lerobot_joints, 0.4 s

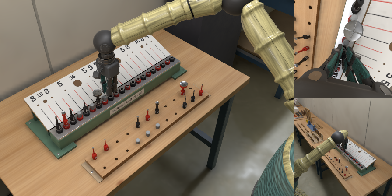R joints 126 22 40 83 -49 -66 -39, 859 -147 136, 0 1 -100, 97 -24 0, 13. Torso joints 521. Base. Camera 219 600 1043, 37 -61 -70, -85 -53 0
{"j1.pos": 126.3, "j2.pos": 22.2, "j3.pos": 40.5, "j4.pos": 83.0, "j5.pos": -48.8, "j6.pos": -66.3, "j7.pos": -39.1, "grip.pos": 12, "t1.pos": 520.7, "forward.pos": 0.0, "left.pos": 0.0, "turn_left.pos": 0.0}

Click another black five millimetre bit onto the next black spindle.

{"j1.pos": 126.3, "j2.pos": 22.3, "j3.pos": 40.3, "j4.pos": 83.2, "j5.pos": -49.0, "j6.pos": -65.9, "j7.pos": -39.0, "grip.pos": 0, "t1.pos": 520.1, "forward.pos": 0.1, "left.pos": 0.0, "turn_left.pos": 0.0}
